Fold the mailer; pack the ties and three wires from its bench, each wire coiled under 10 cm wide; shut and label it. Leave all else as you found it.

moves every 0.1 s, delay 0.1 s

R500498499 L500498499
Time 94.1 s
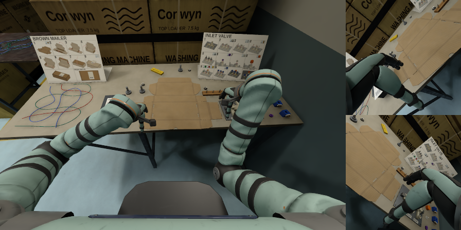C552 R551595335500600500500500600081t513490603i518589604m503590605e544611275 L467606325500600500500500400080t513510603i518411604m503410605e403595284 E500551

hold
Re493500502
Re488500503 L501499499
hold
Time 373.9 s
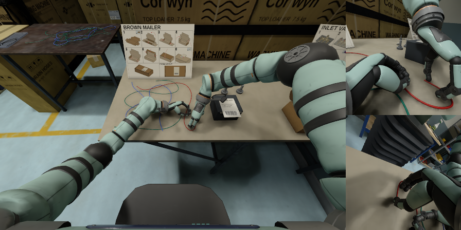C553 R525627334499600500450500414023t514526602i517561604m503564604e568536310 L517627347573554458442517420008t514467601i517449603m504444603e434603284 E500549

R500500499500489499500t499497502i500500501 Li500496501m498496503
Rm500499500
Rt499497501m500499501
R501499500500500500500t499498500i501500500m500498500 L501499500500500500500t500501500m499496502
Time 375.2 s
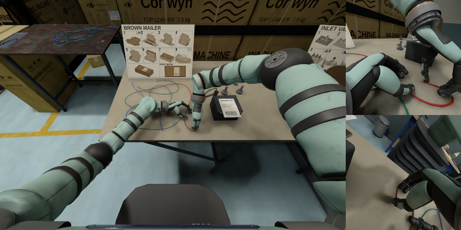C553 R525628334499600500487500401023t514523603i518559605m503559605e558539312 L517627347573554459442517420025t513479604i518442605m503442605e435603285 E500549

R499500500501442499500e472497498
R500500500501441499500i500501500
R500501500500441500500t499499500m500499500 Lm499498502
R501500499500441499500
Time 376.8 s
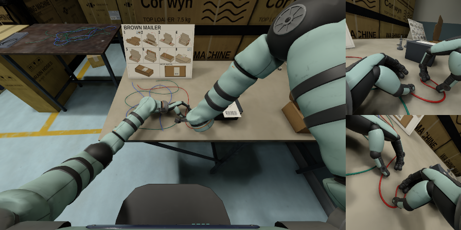C553 R525627334500600500534500594022t514524604i518559605m503559605e550518307 L517627347573554459442517420025t513479604i518442605m504442605e435604284 E500549

R501500500500522500500t498497500m500501500
R501500500500540500500t498495501
R500497500500547500500t499494501i500501501m500502501
R500492499500547500500 Lm499499501
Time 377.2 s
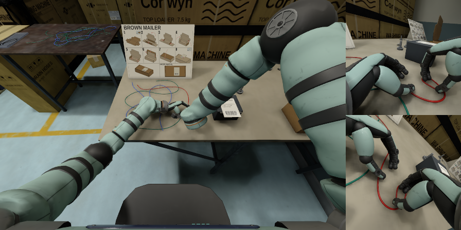C553 R526628335500600500561500579024t513522604i518559605m503559605e547520308 L517627347573554459442517420025t513479604i518442605m503442606e435604285 E500549

R501484499500546500500i500501500
R501478500500547500500
R502480502500551500500
R503485503500555500500
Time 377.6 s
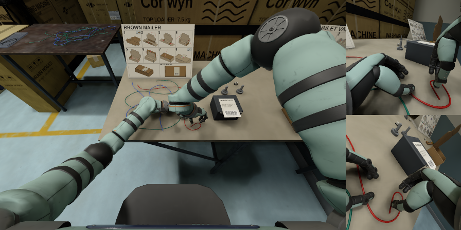C553 R526622334500600501598500520030t512518605i518560605m503561606e546522308 L517627347573554459442517420025t513479604i518442605m504442606e435604284 E500549

R503488504500556501500
R503488505500556501500 Lm498499500
R503488505500556500500
R504489505500556500500
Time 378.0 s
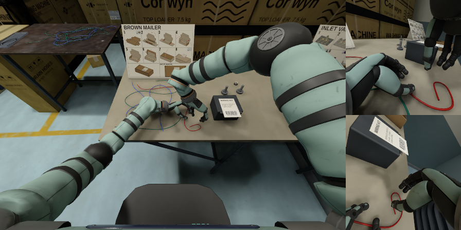C553 R526616336500600501580501439030t512518605i518561605m503561606e549528310 L517627347573554459442517420025t513479604i518442605m504442605e435604284 E500549

R503489505500556501500
R504489504500556501500
R504490504500557501500
R503491504500556501500 Lm499499502
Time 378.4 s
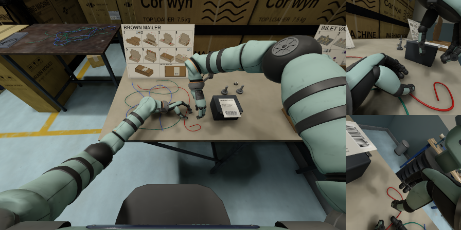C553 R527611339500600500506500400030t512518605i518561605m503561606e560533311 L517627347573554459442517420025t513479604i518442605m503442605e435604284 E500549

R502494502500556501500
R501498499501557501500
R501499499501557501500e547492482
R500498499501556501500
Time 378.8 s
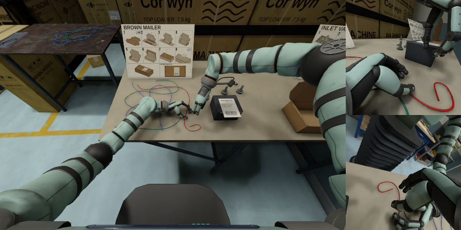C553 R528609340501600500428500431030t512518605i518561605m503561606e581533306 L517627347573554459442517420025t513479604i518442605m503442605e435604284 E500549

R500498498501556501500
R499499498501553501500
R499498498501533502500
R499497499501511502500 Lm499498502
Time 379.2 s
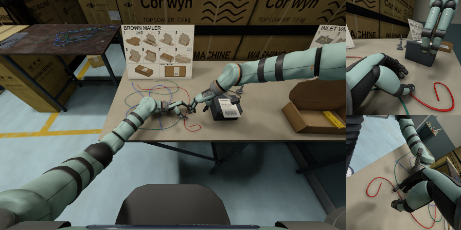C553 R528609340501600500400501508030t512518605i518561605m503561606e594525299 L517627347573554459442517420025t513479604i518442605m503442605e434604284 E500549

hold
R500500499 L501503498
L501502498499501502500t500503500i500498500m499495501
L500498499495501504500
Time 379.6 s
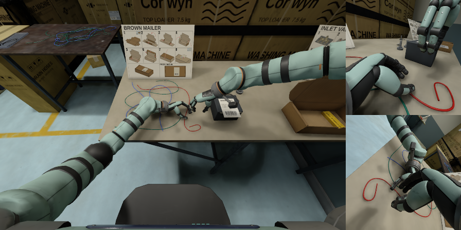C553 R528609340499600500402499518030t512518605i518561605m503561606e595523298 L517627347573554459442517420025t513479604i518442605m504442605e435604284 E500549

L498493500491502506500i500498500m498494501
L496493501493507505500t500503500i500496500m498492501
L494495501497512502500i500497500m500498500
L496497500500513500500t500505500i500495500m501498499
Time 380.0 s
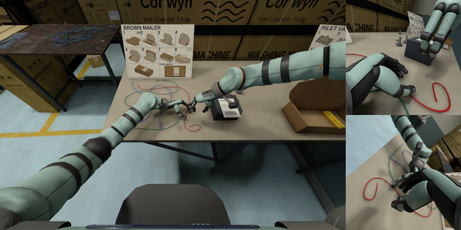C553 R528609340499600500401499517030t512518605i518561605m503561606e595523298 L516626347567555450437506422032t513482604i518439605m502436606e434599288 E500549

L497499499501511499500
L498500498501510499500t500503500
L498500499502509498500
L499502499504507497500
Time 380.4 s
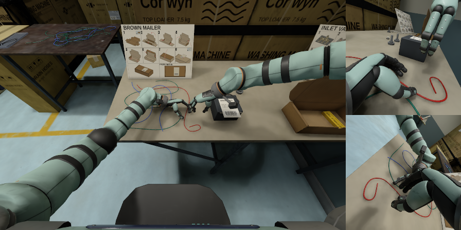C553 R528609340499600500401499517030t512518605i518561605m503561606e595523297 L514626347558554439425507434039t513487604i518435605m503434605e440593294 E500549

L499505498505506496500
L499503497503503497500
L499501497501500499500t500498500i500503500m500502500
L501501497501495500500t499492499i500505499
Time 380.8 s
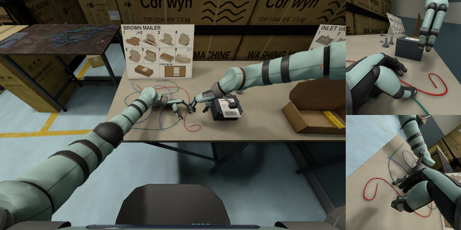C553 R528609340499600500401499517030t512518605i518561605m503561606e595523297 L514627347556554437420515442039t514486604i518434605m503434605e445589296 E500549

L503501497501490499500t500484497i500510498m500506499
L503501496502488499500t501474493i499516496m500509498
L504500496502488499500t502474491i499517496m500510498
L504500496502488498500t501481493i500513497m500510498
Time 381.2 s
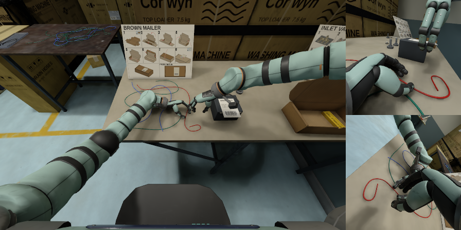C553 R528609340499600500401499517030t512518605i518561605m503561606e595523298 L515628347564555446428518433018t514472602i517444603m504438604e440597291 E500549

L503500496502488498500t500492498m500509499
L502500496501492499500t498520507i501490504m499498503
Li500490503m499495503
Lm499493503
